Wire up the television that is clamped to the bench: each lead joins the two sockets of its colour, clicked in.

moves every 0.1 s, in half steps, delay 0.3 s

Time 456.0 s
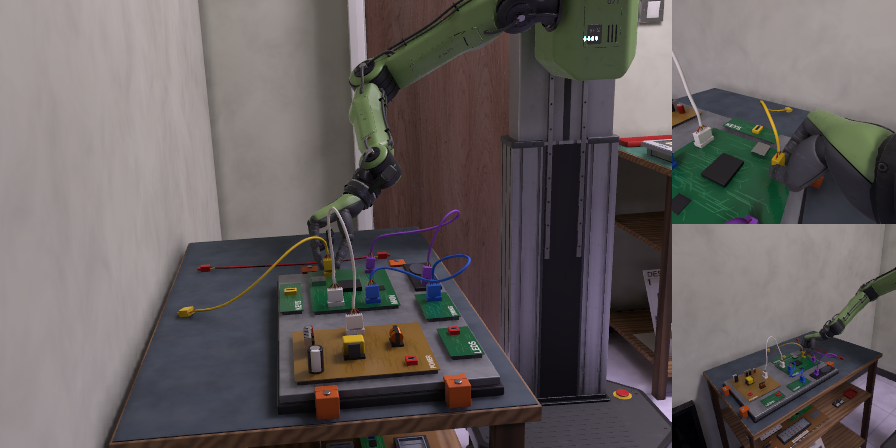C516 R493611574496588452402488485003t523535623i515561626m507545562r490543556e520538666

R498514500507488505500
R498514500507490505500t496531486i508464481
R498514500507490505500
R500514500507492505500
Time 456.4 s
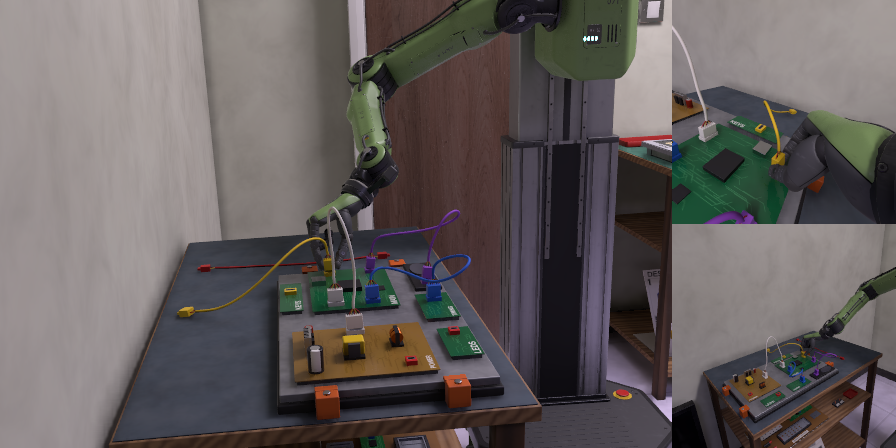C516 R493611574497589455404485477003t524535623i515561626m507545562r490543556e519537666

R500516500507494505500
Rt494529486
R498516500502498500500t495530486
hold
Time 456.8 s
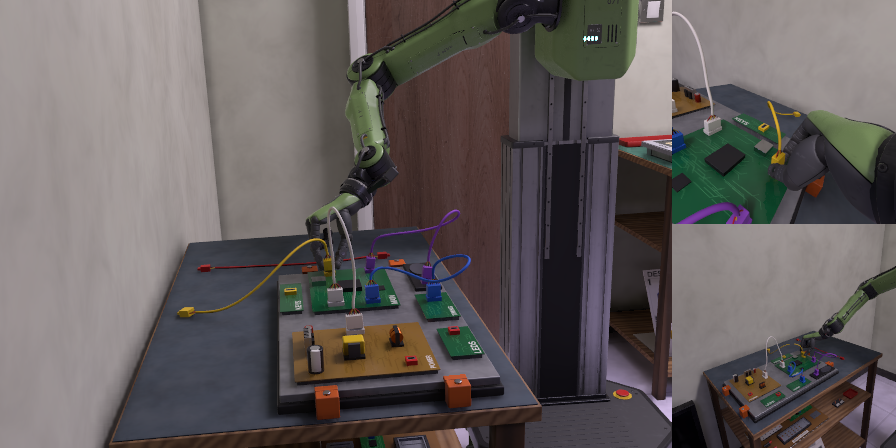C516 R493611574497591459406483469002t525536623i515561626m507545562r490543556e519536666

hold
hold
hold
hold
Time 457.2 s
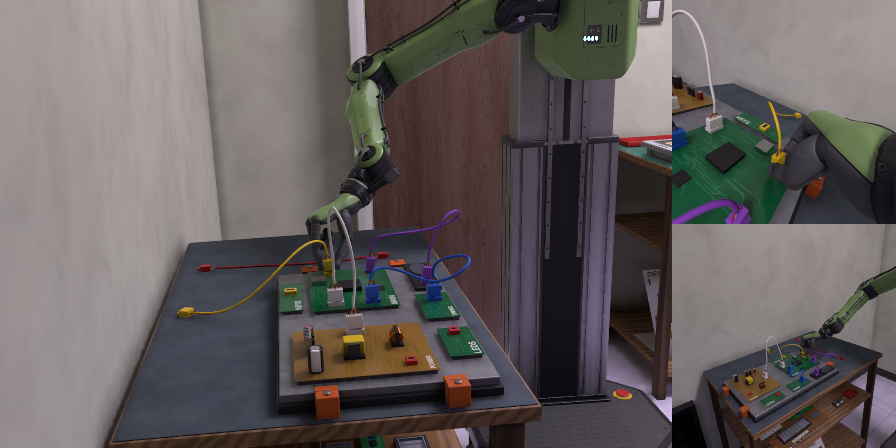C516 R493611574497591459407482468002t526537623i515561626m507545562r490543556e519536666

hold
hold
hold
hold
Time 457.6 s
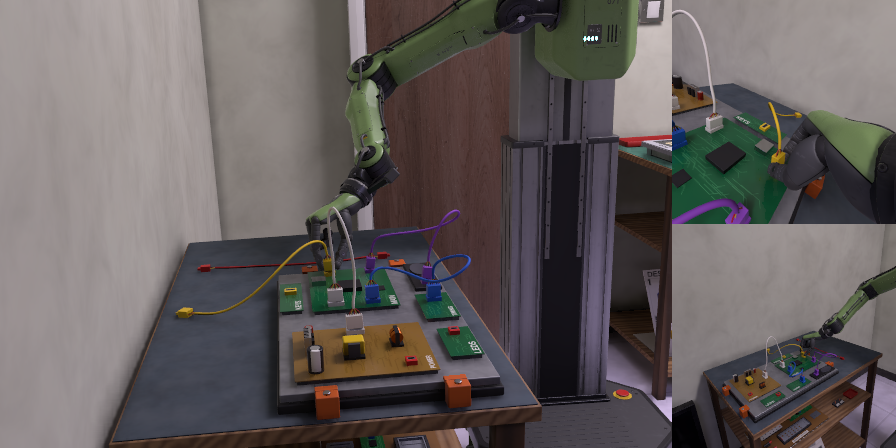C516 R493611574497591459407482468002t526537623i515561626m507545562r490543556e519536666

R498512502500506498500t494527488i507466483
R498510502498512498500t494523490i506469486
R498508504496518498500t493521492i505472488
R498508504496522498500t493519492i505474489
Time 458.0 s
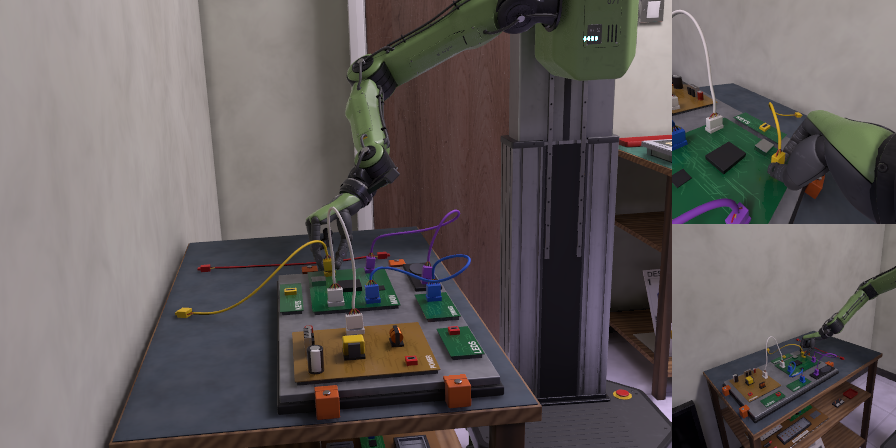C516 R493611574497591459407482468002t526537623i515561626m507545562r490543556e519536666

R498508504498526498500t493518493i504476490
R498508504498526498500t494517494i504477491
R495508506498522498500i503478491
R496508504498518498500t496517494
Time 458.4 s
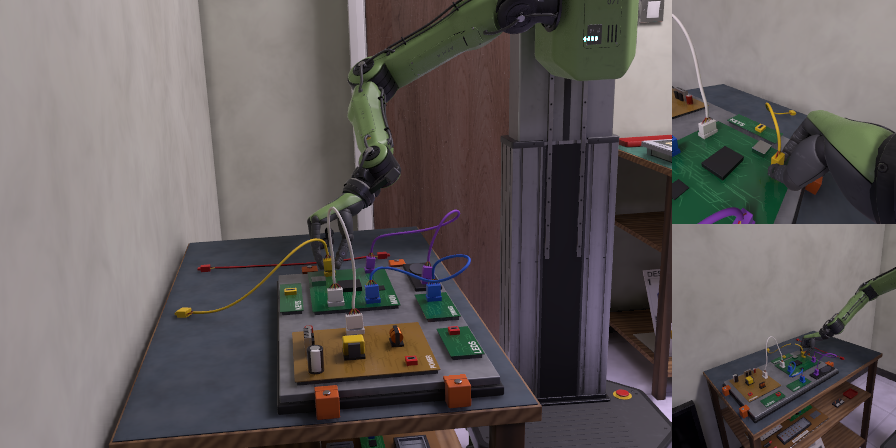C516 R493611574494590458404483478003t524535623i516561626m507545562r490543556e520538666

Ri503480492
Rt498517494i504481493
hold
R494508503i503481493
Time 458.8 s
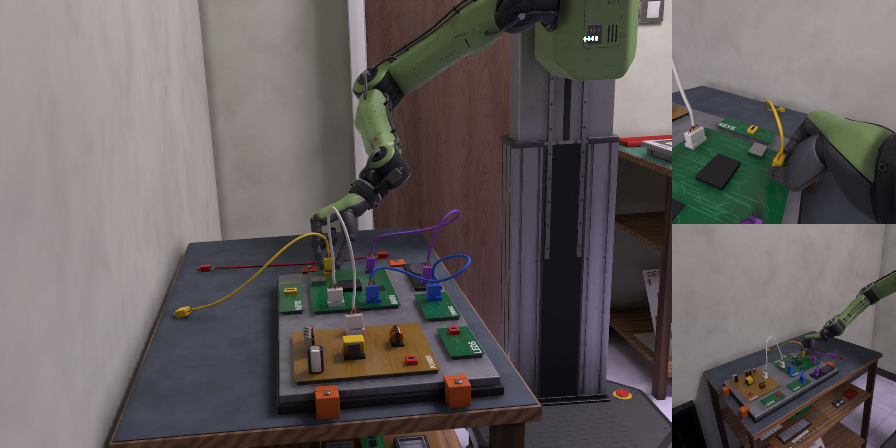C516 R493611575489590457401485493004t522534624i515561626m507545562r490543556e523543665

hold
hold
hold
Rt499517495i503482494
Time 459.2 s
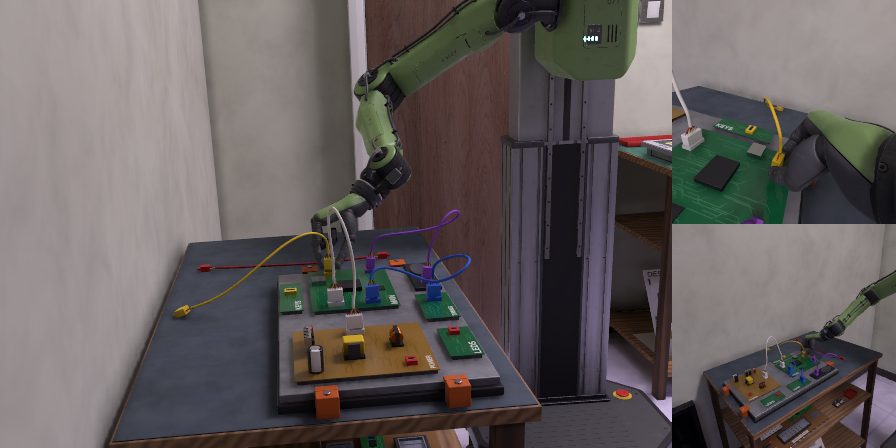C516 R493611575489589457401485495004t523533624i517561626m507545562r490543556e523543665

hold
hold
R494508503506502503500t499516495i503483494
R494508503509502505500t499515495
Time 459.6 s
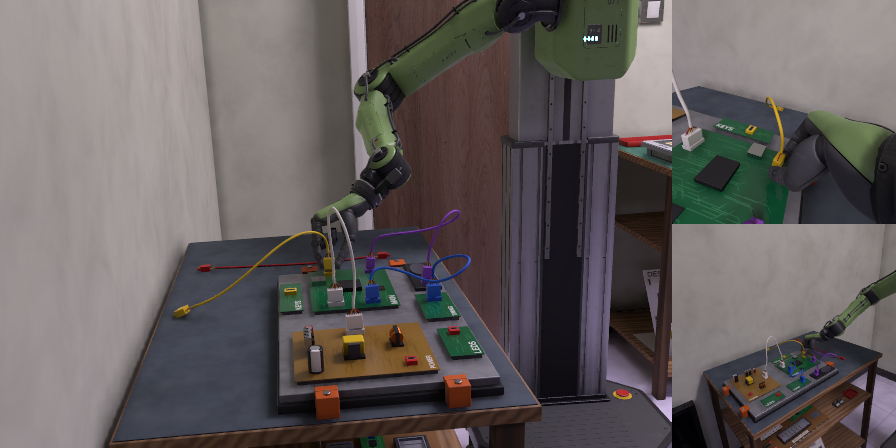C516 R493611575489589457401485495004t523534624i515561626m507545562r490543556e523543665

R495508506511502505500i502484495
R495506506511502505500
R496502504
R500496502t493514495i503482493
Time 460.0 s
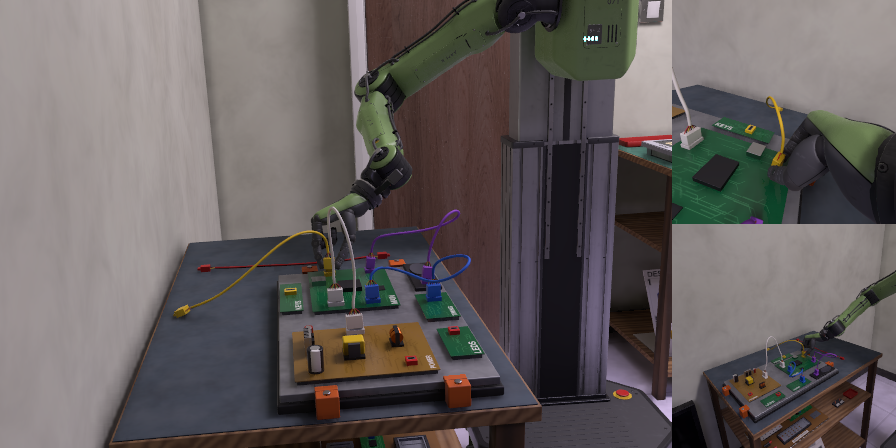C516 R493611575487591460402483494004t524533624i516560626m507545562r490543556e524545665

R502490500500500502500
R500486498498500502500
R500488498
hold
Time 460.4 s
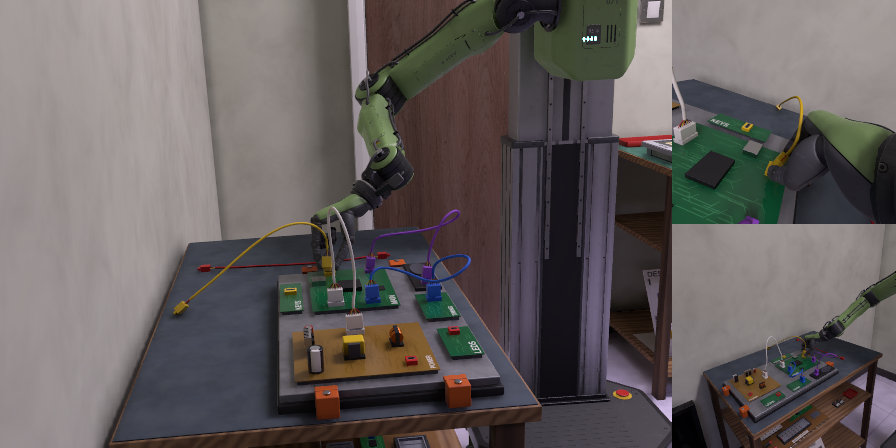C516 R492611576485592464402481494005t522533624i515561626m507545562r490543556e524545665

hold
hold
hold
hold
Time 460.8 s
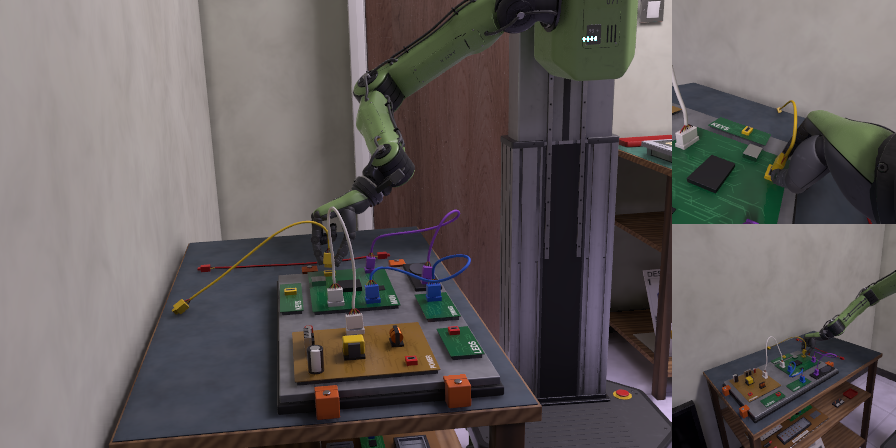C516 R492609576484591463402481495006t517532624i515560626m507545562r490543556e523544664

hold
hold
hold
hold
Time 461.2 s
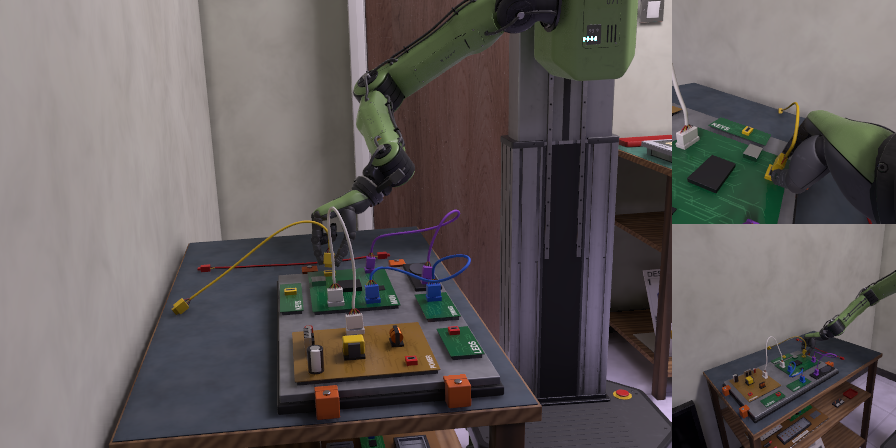C516 R492609576484591463402481495006t517532624i515560626m507545562r490543556e523544664

hold
hold
hold
hold
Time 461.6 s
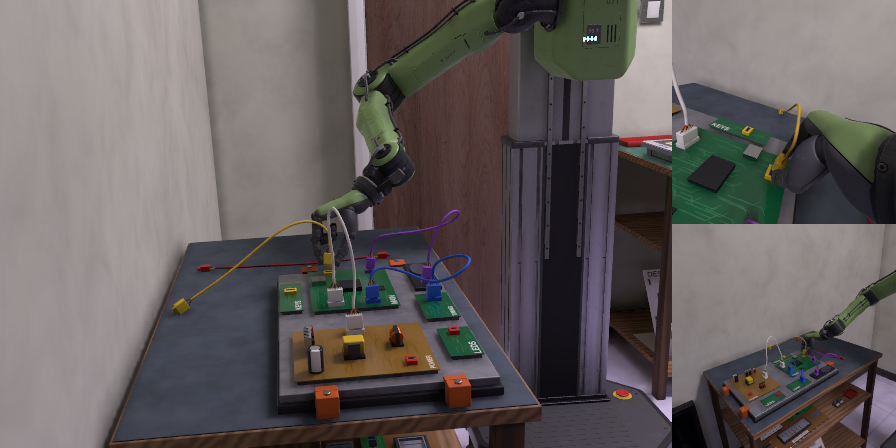C516 R492609576484591463402481495006t517532624i515560626m507545562r490543556e523544664

hold
hold
Rt502516495i503483494
hold
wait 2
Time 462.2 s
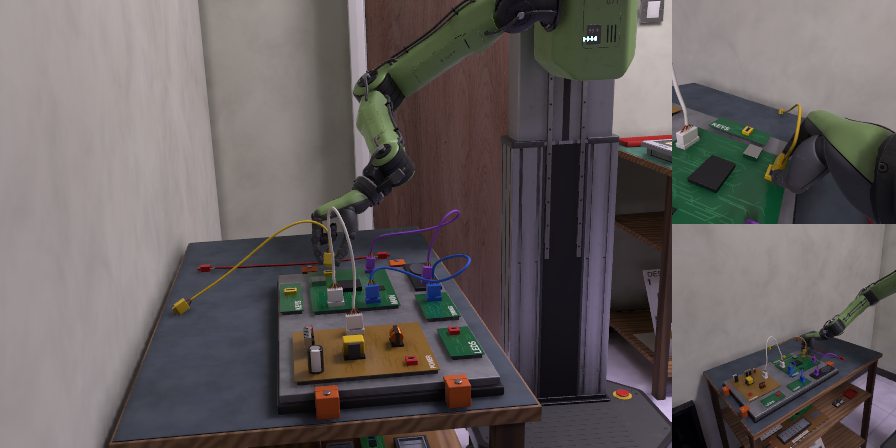C516 R492609576484591463402481495006t517532624i516560626m507545562r490543556e523544664

hold
hold
hold
hold
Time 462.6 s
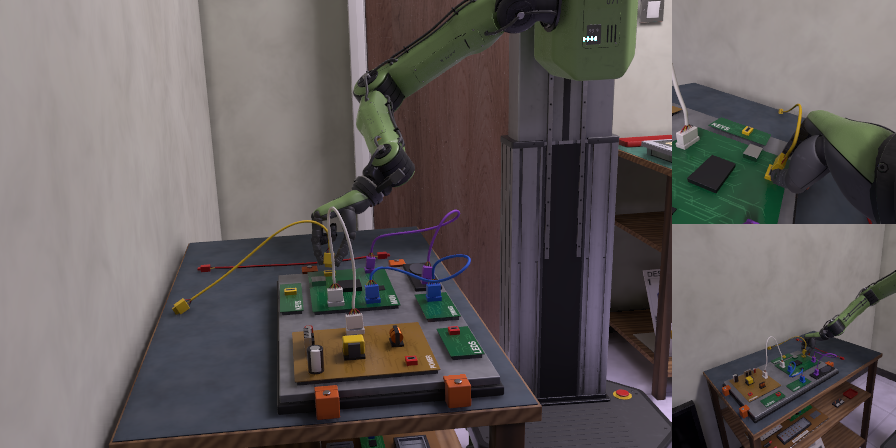C516 R492609576484591463402481495006t518532624i516560626m507545562r490543556e523544664

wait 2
R500480500500500504500t501519494i503481493
R498458502503500510500t501520493i504479492
R482440518521502527500
R461436540542506537500
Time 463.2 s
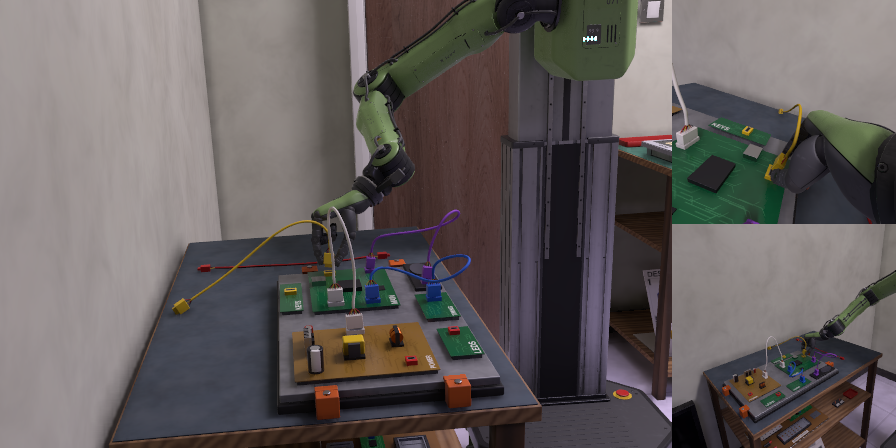C516 R492608576483591463402480495006t518532624i515560626m507545562r490543556e522543664

R447446558560508541500i501478491
R441462572569510534500t503520493
R442478584571514526500
R445488592572516518500
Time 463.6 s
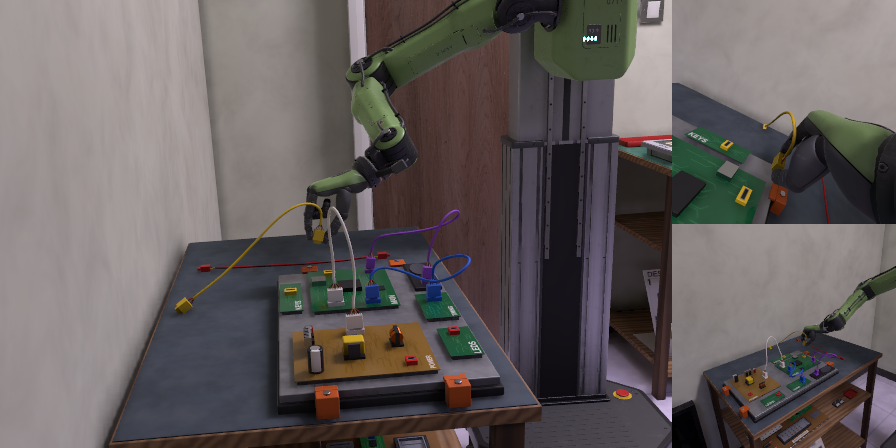C516 R486597582465592481407463491005t517532624i519560626m507545562r490543556e519536663

R448504599574518509500
R450518599570518500500
R456536600563518491500
R462550598556516484500
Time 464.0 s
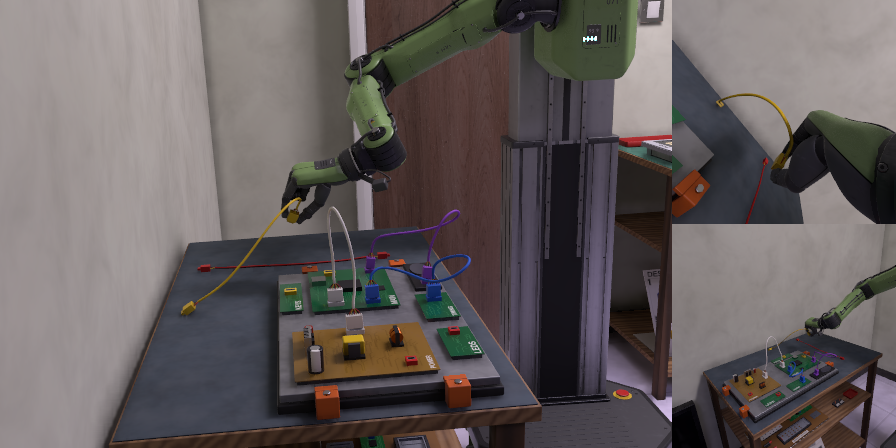C516 R473593604452579537412458477006t518532624i516560626m507545562r490543556e519536661

R471562597549514479500
R477568594543512477500
R481576590537508474500
R487580579530506471500
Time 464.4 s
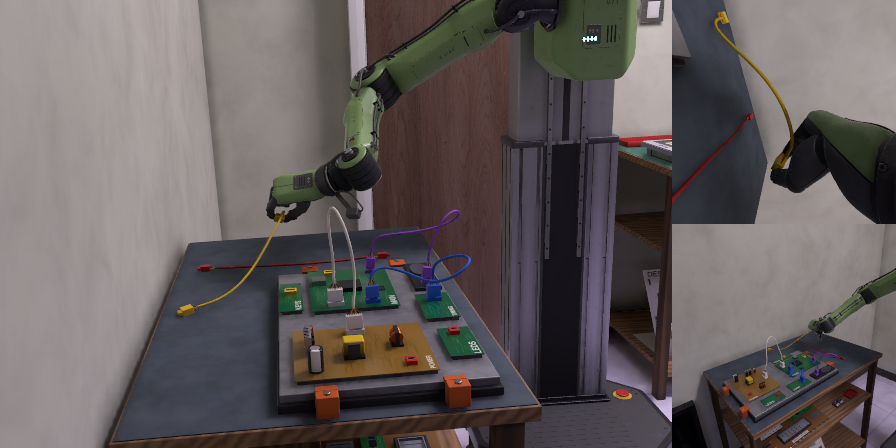C516 R466601624464563569407475474006t518532624i516560626m507545562r490543556e521541661

R494570550515502478500
R498554518502500486500
R500530502497498494500
hold
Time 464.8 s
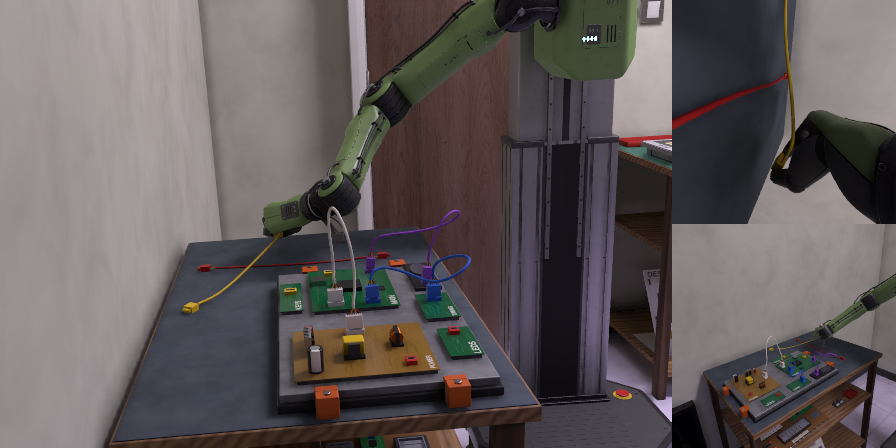C516 R463617642480550585403501477006t518532624i516560626m507545562r490543556e528551661

hold
hold
Rt501510497i502489497
Rt501500500i500499500
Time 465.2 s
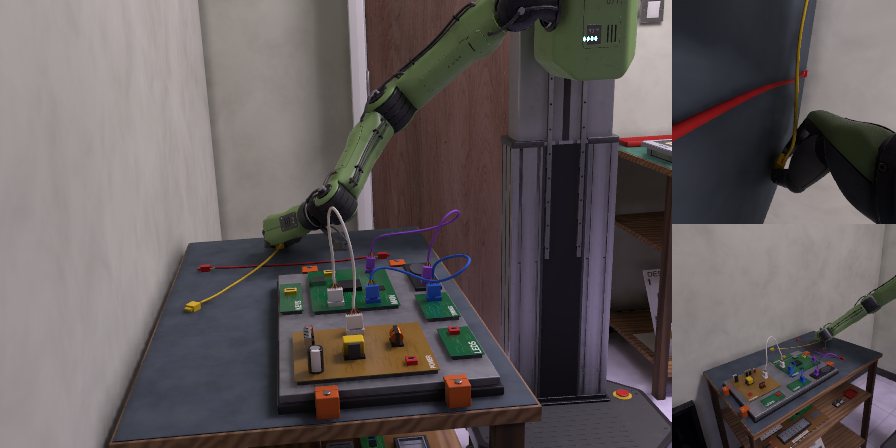C516 R463621643481551584403504476005t518532624i516560626m507545562r490543556e529552660

Rt500498500i500501500
Rt500497500i499502500
Rt500497500i499503500
Rt500493500i500509499m500500502r500499502
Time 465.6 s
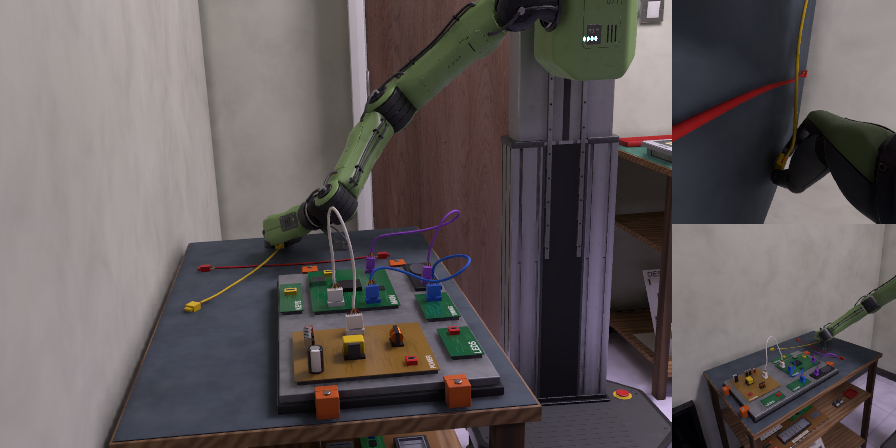C516 R463621643481552584403504476008t518530624i515562626m507545562r490543556e529552660

Rt499492500i500510499m500499507r500499505
Rt498494500m500499505r500499505
Rm499500506r500499505
Rm499500506r500499505
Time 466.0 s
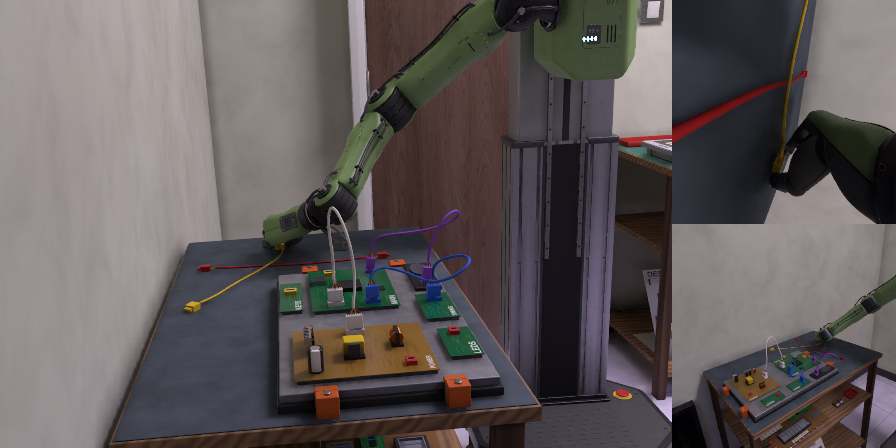C516 R463621643481552584403504476019t517523624i515570625m507544565r490543558e529552660

Rr500499504
Rr500499503
R500498498m500500502
R500496496m500500501
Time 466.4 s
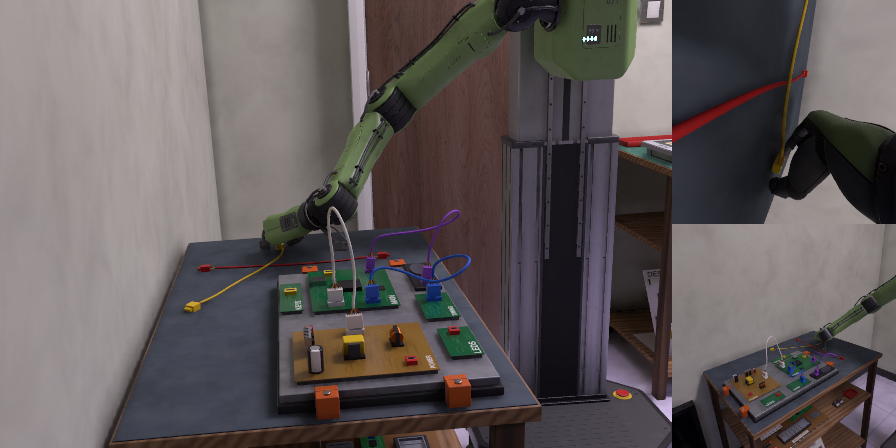C516 R463621643481552584403504476023t516521624i515573625m506544572r490541564e529552660

R503490488
R504482480
R505474472502500500500
R508468467
R508470469502500500500
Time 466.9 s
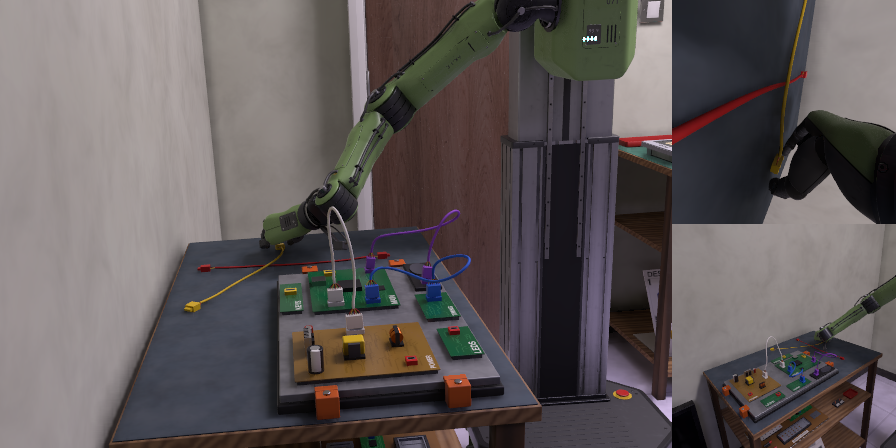C516 R463620641481551584403504476023t516520624i515573625m506544574r490540566e528552660

R507476477
R504484486
hold
R500498498
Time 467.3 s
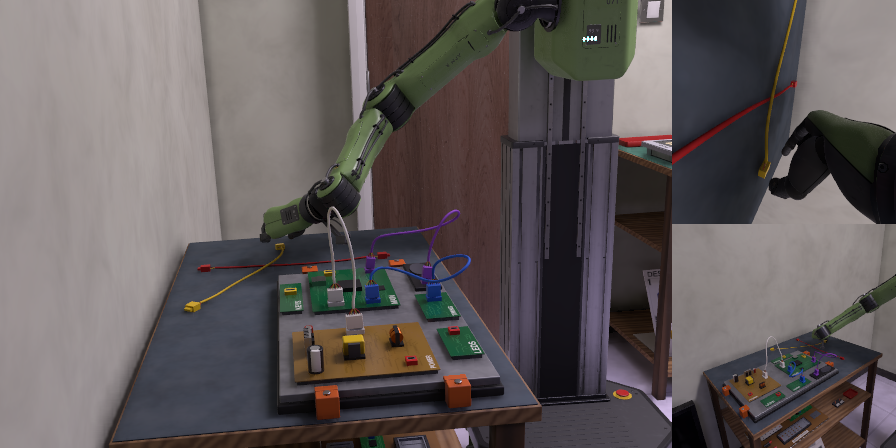C516 R465614635481550584403504476023t516520624i515573625m506544574r490540566e527550657

hold
hold
R499506508496506504500
R498514514493510505500
R498522518493510505500
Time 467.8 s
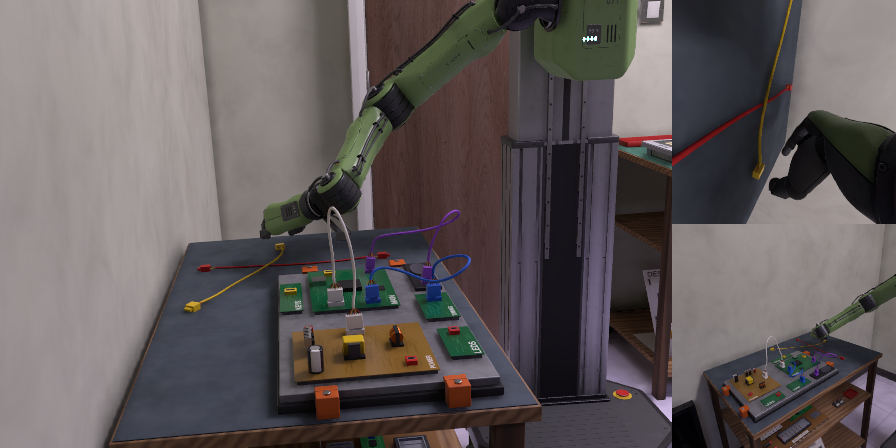C516 R465613634481550584403504476023t516520624i515573625m506544574r490540566e527550657

R498526520494506503500
R496526520
R496524520498500500500
R498520514498500500500
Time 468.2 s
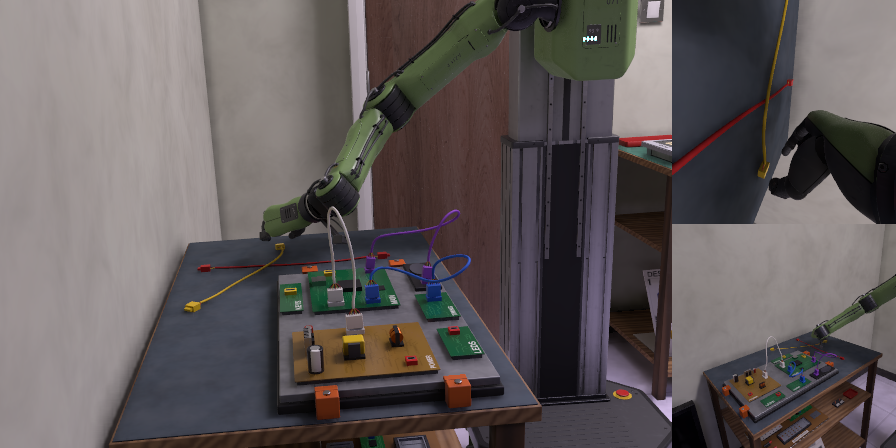C516 R465616636484553583402500481023t516520624i515573625m506544574r490540566e528552657

R499514510
R499508506
hold
hold
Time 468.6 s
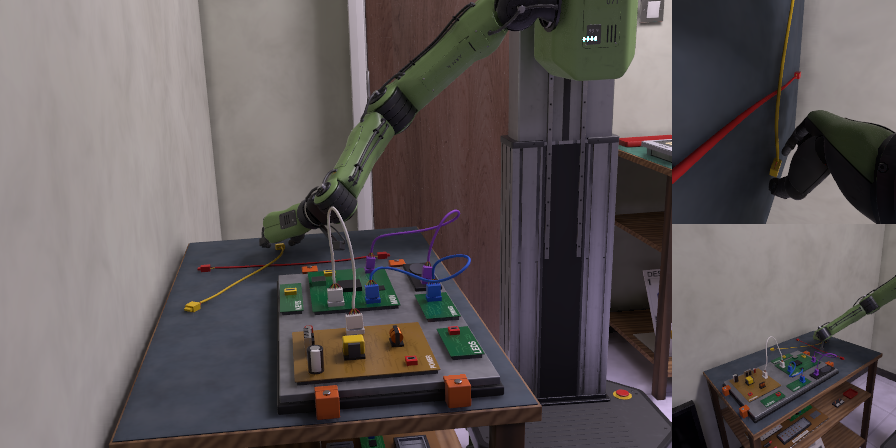C516 R464620640485555582402500482023t516520624i515573625m506544574r490540566e529553658

R500500500
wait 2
Rt499505500i500495500
hold
Ri500495500
Rt500504500i500495500
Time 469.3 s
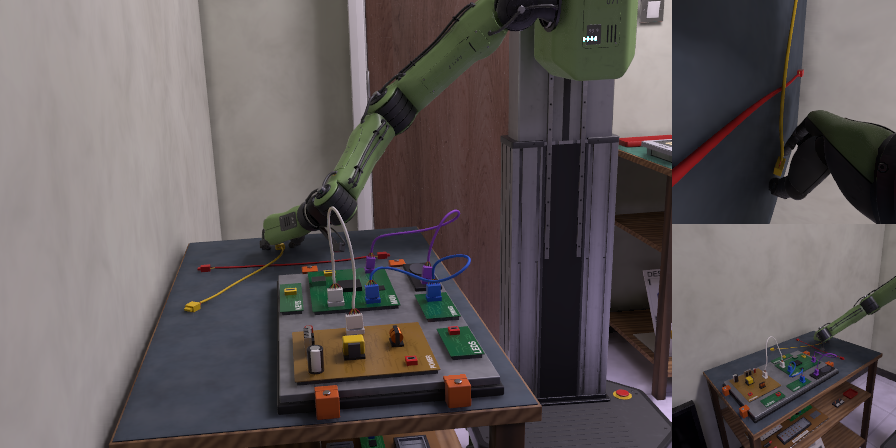C516 R464622641485555582402500482023t516521624i515573625m506544574r490540566e529553658

Rt500504500i500495500
Rt500504500i500495500
Rt500504500i500495500
Rt500504500i500495500
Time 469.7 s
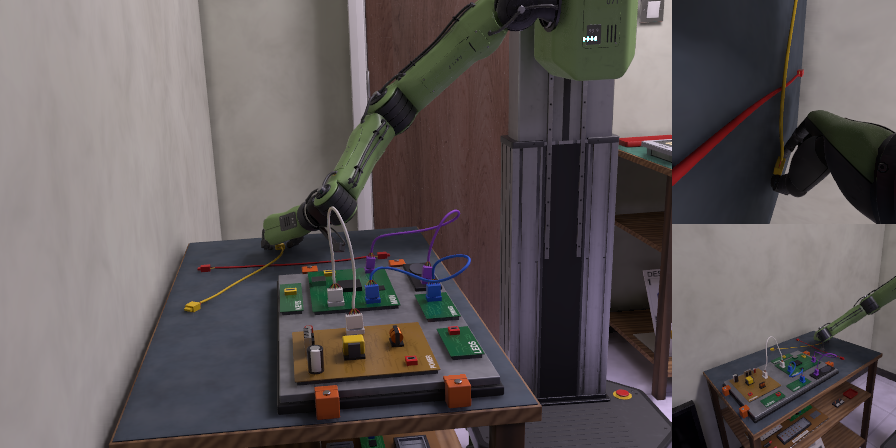C516 R464622641485555582402500482014t515527624i515567625m506544574r490540566e529553658

Rt500504500i500495500
Rt500503499i500496499
Rt501510497i502489496m500500498r500500498
Rt502518494i503482493m500500497r500500497
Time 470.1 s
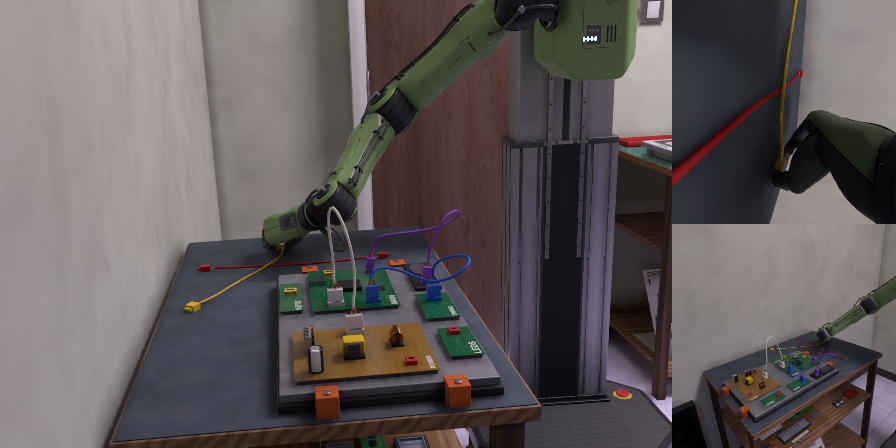C516 R464622641485555582402500482008t515530625i515562626m506544574r490540566e529553658

Rt502520493i503482492m500500497r500500497
Rt502520493i503481493m500500497r500500497
Rm500500497r500500497
Rm500500497r500500497
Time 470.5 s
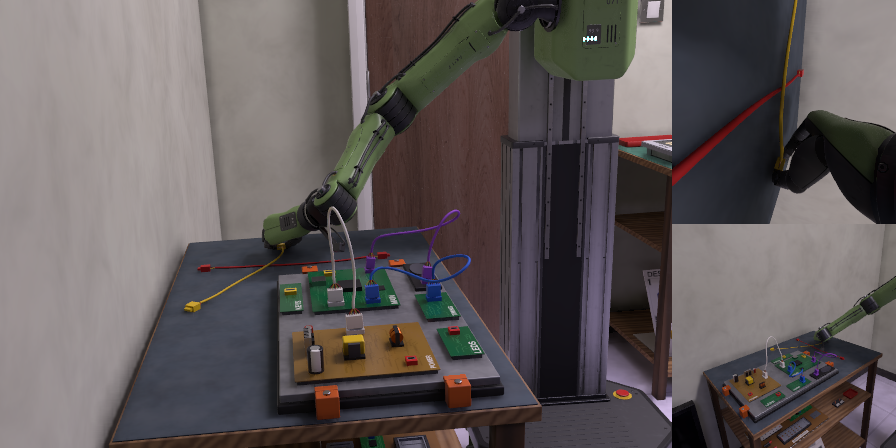C516 R464622641485555582402500482006t515531624i516560625m506544572r490541564e529553658

Rm500500497r500501497
hold
Rm500500497r500501497
hold
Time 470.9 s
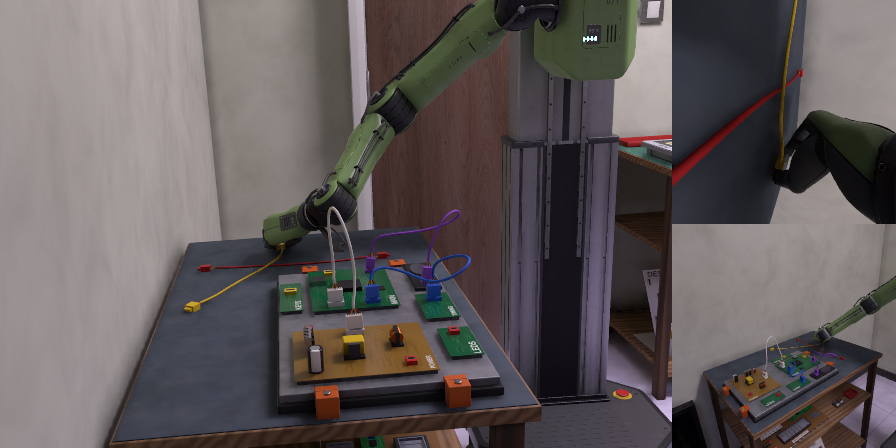C516 R464622641485555582402500482005t515532624i515560625m506544568r490541559e529553658

Rm500500497r500501498
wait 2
R500496500
R500484500e500486500
R500468500e500470500
R500452500498500500500e498456502
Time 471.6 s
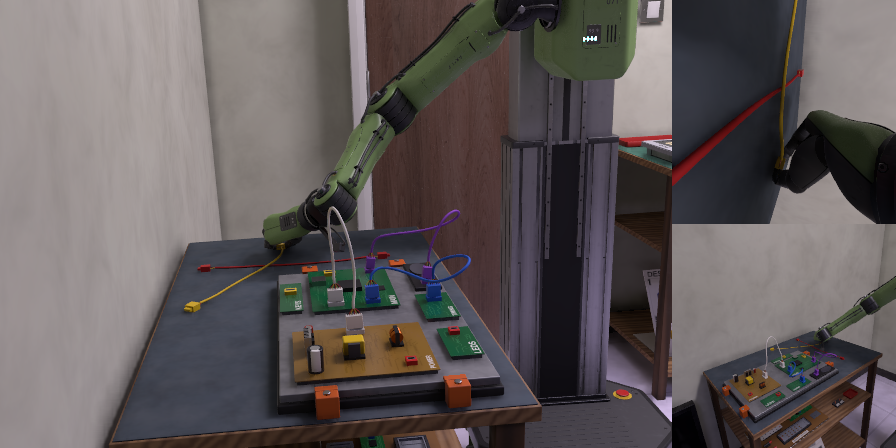C516 R464622641485555582402500482005t515532624i515560625m506544564r490543556e529553658

R502442500e498450502
R502444500e498450502
R502450502e500454500
R502452502e500454500
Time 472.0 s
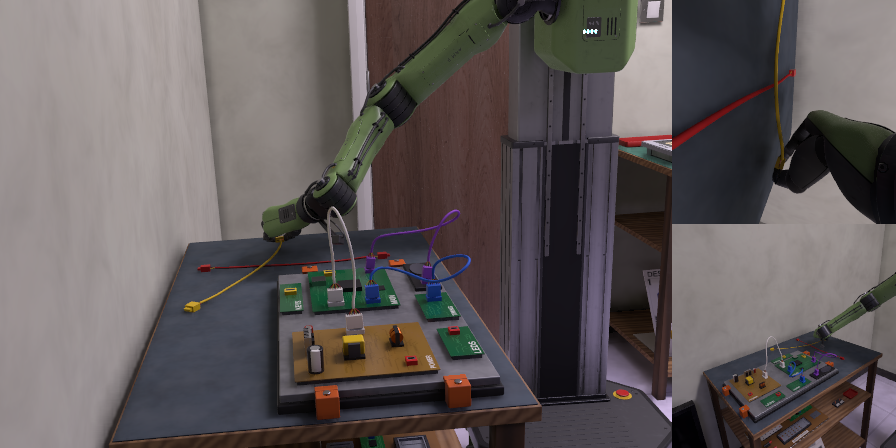C516 R464614640485555582402499482005t515532624i515560625m506544564r490543556e529545658

R500456502e500456500
R500466502e502460498
R502484502
hold
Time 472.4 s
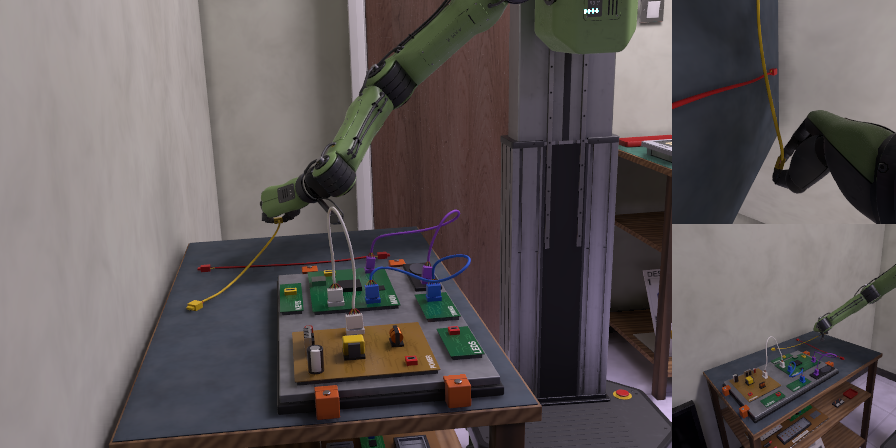C516 R464604640484555582402499482005t515532624i515560625m506544564r490543556e529535658

hold
hold
hold
R500494498495510507500t501522492i504478490m500501499r500501500
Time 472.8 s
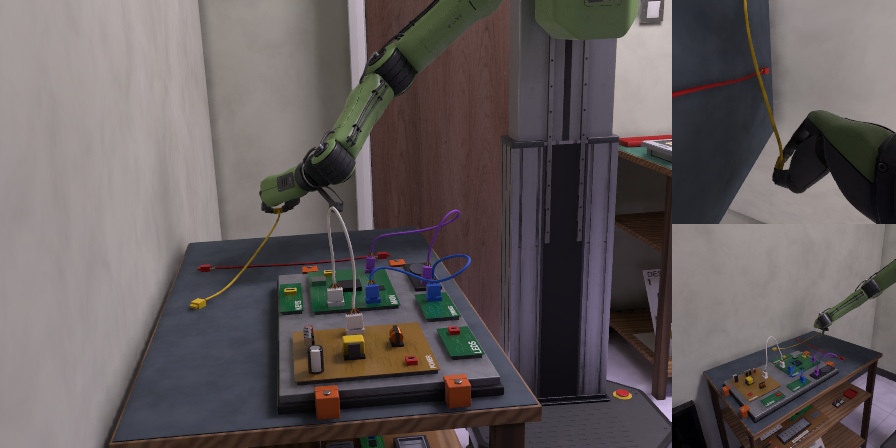C516 R464601641485556582402500482005t515532624i515560625m506544564r490543556e529532658

R498490498486520515500t502524491i505476489
R496484498477534528500i505475489
R494478497470546537500
R497474494467554542500
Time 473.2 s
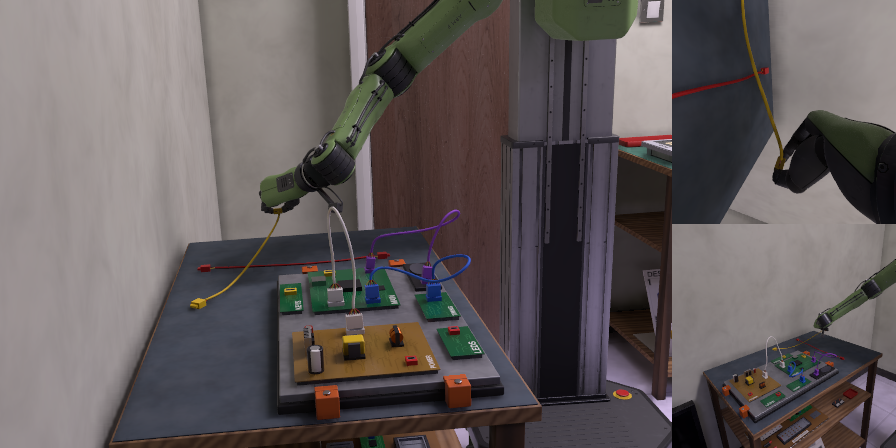C516 R464600640487557581401496486005t515532624i516560625m506545563r490543556e529532657

R501474488465554544500
R506476481464550548500
R511478473464548548500
R517482460460544550500
